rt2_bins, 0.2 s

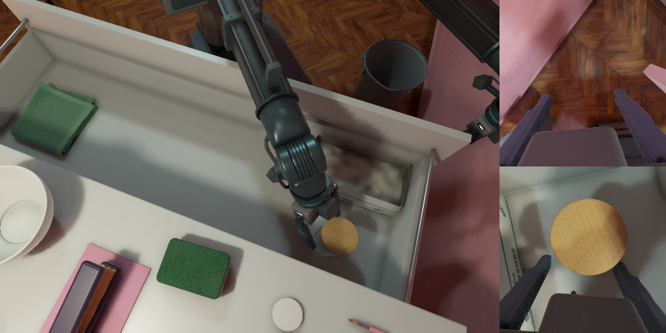R 834 -183 55, 39 18 -90, 42 -91 0, 80. L 792 222 32, 0 0 -100, 0 -100 0, 80. Camera 876 -373 707, -33 15 -93, 41 91 0

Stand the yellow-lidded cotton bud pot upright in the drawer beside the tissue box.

0 143 135 128 128 128 128 0 128 128 128 128 128 128 0
